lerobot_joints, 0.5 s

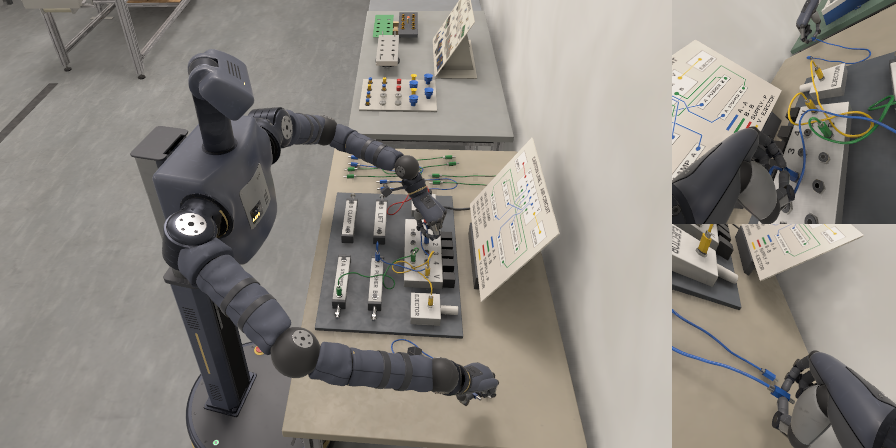R joints 72 30 -98 53 116 -30 -54, 701 -179 52, 18 -2 -98, 55 83 8, 2, tips 18 34 106, 19 57 109, 7 45 63, -10 42 56, -22 42 51. L joints 12 59 -24 103 68 -48 -15, 501 317 71, 5 -4 -100, -82 57 -6, 0, tips 18 -37 105, 19 -56 107, 6 -44 64, -10 -42 57, -22 -41 52. Torso joints 749. Base. Camera 649 -961 1250, -24 71 -66, 96 29 -4
{"right_j1.pos": 72.4, "right_j2.pos": 29.8, "right_j3.pos": -98.0, "right_j4.pos": 53.0, "right_j5.pos": 116.0, "right_j6.pos": -29.6, "right_j7.pos": -54.5, "right_grip.pos": 2, "right_thumb_x.pos": 17.6, "right_thumb_y.pos": 33.8, "right_thumb_z.pos": 106.3, "right_index_x.pos": 19.0, "right_index_y.pos": 56.7, "right_index_z.pos": 108.7, "right_middle_x.pos": 6.5, "right_middle_y.pos": 44.9, "right_middle_z.pos": 63.1, "right_ring_x.pos": -10.0, "right_ring_y.pos": 42.5, "right_ring_z.pos": 56.2, "right_little_x.pos": -21.8, "right_little_y.pos": 41.7, "right_little_z.pos": 51.2, "left_j1.pos": 11.5, "left_j2.pos": 59.1, "left_j3.pos": -23.7, "left_j4.pos": 103.3, "left_j5.pos": 68.3, "left_j6.pos": -48.4, "left_j7.pos": -15.0, "left_grip.pos": 0, "left_thumb_x.pos": 17.8, "left_thumb_y.pos": -37.0, "left_thumb_z.pos": 105.5, "left_index_x.pos": 18.9, "left_index_y.pos": -55.8, "left_index_z.pos": 107.3, "left_middle_x.pos": 6.2, "left_middle_y.pos": -44.3, "left_middle_z.pos": 64.2, "left_ring_x.pos": -10.1, "left_ring_y.pos": -41.9, "left_ring_z.pos": 56.9, "left_little_x.pos": -22.0, "left_little_y.pos": -40.9, "left_little_z.pos": 51.5, "t1.pos": 748.8, "forward.pos": 0.0, "left.pos": 0.0, "turn_left.pos": 0.0}

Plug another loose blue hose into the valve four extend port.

{"right_j1.pos": 90.1, "right_j2.pos": 44.4, "right_j3.pos": -115.5, "right_j4.pos": 83.7, "right_j5.pos": 107.3, "right_j6.pos": -22.7, "right_j7.pos": -12.9, "right_grip.pos": 0, "right_thumb_x.pos": 18.1, "right_thumb_y.pos": 41.6, "right_thumb_z.pos": 102.1, "right_index_x.pos": 20.4, "right_index_y.pos": 47.2, "right_index_z.pos": 103.4, "right_middle_x.pos": 6.5, "right_middle_y.pos": 44.9, "right_middle_z.pos": 63.0, "right_ring_x.pos": -10.1, "right_ring_y.pos": 42.7, "right_ring_z.pos": 56.0, "right_little_x.pos": -21.5, "right_little_y.pos": 41.7, "right_little_z.pos": 51.2, "left_j1.pos": 12.2, "left_j2.pos": 60.2, "left_j3.pos": -23.0, "left_j4.pos": 104.8, "left_j5.pos": 68.9, "left_j6.pos": -49.7, "left_j7.pos": -13.7, "left_grip.pos": 31, "left_thumb_x.pos": 15.4, "left_thumb_y.pos": -13.8, "left_thumb_z.pos": 111.2, "left_index_x.pos": 15.5, "left_index_y.pos": -82.1, "left_index_z.pos": 113.3, "left_middle_x.pos": 6.2, "left_middle_y.pos": -43.5, "left_middle_z.pos": 75.2, "left_ring_x.pos": -10.0, "left_ring_y.pos": -40.3, "left_ring_z.pos": 65.2, "left_little_x.pos": -21.3, "left_little_y.pos": -39.5, "left_little_z.pos": 57.4, "t1.pos": 748.3, "forward.pos": 0.0, "left.pos": 0.0, "turn_left.pos": 0.0}
